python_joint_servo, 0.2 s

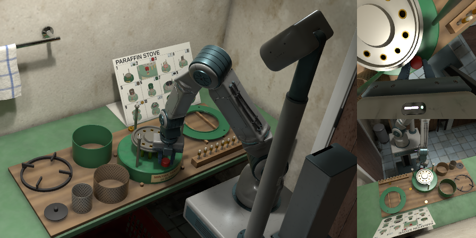R joints -58 32 -38 135 39 19 23, 404 129 107, 11 -9 -99, -58 -81 1, 33. Torso joints 574. Base. Camera -630 977 1253, 62 -53 -58, -58 -81 12
arm.servo_j([-1.019, 0.566, -0.665, 2.353, 0.689, 0.328, 0.410])
arm.gripper.move(0.033)
torso.move(0.574)
base.move(0.000, 0.000, 0.000)

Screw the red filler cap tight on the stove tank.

arm.servo_j([-1.026, 0.567, -0.667, 2.354, 0.701, 0.325, 0.431])
arm.gripper.move(0.048)
